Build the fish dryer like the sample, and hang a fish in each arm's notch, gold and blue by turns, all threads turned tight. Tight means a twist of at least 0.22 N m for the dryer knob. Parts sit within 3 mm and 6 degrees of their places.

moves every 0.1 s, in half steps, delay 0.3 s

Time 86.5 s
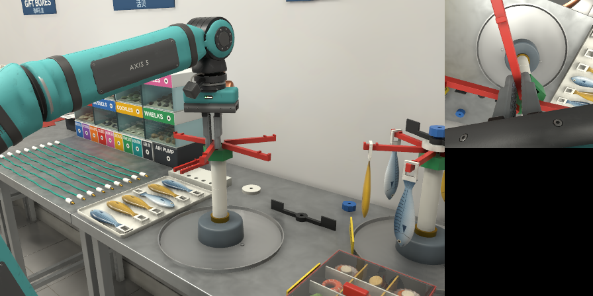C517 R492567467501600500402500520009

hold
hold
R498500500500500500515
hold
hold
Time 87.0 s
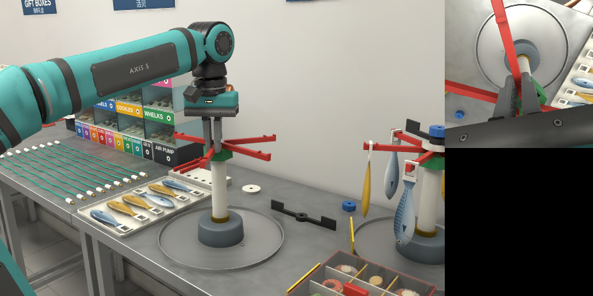C517 R492569467501600500402501520009

R498498498
R496494499
R493472506
R483450518498496500500
R460444551498490500500
R436452587496484501500
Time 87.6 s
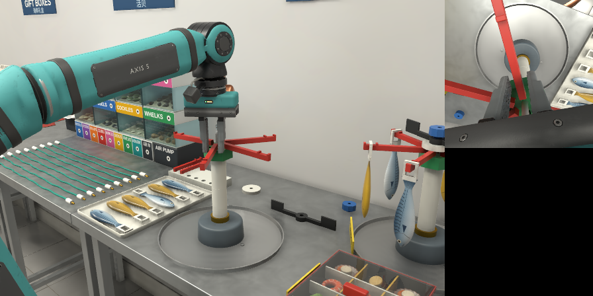C517 R492569467500600500402500520024

R415468618494480501500
R404482638492480501500
R402496651494484501500
R407512659494490501500
R420530664498500502500
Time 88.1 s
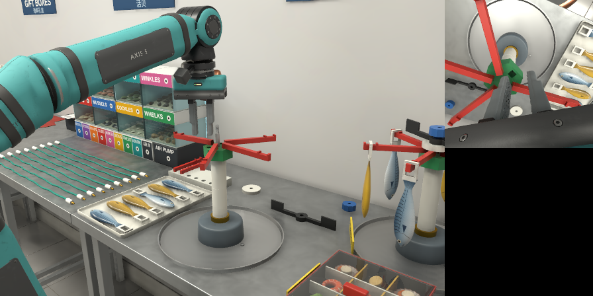C517 R485561477500600498401501514024

R434548665500510502500
R453568664502522502500
R469584661502530502500
R485596657504538502500
R495604653504544499500
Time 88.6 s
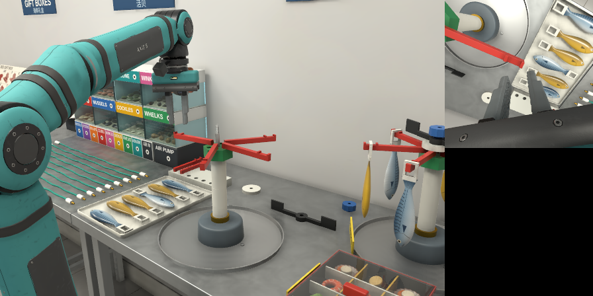C517 R469563508501600494400501508024

R500608651506548499500
R502610648506550498500
R504610649506550498500
R503610648506548500500
R505608645506546499500
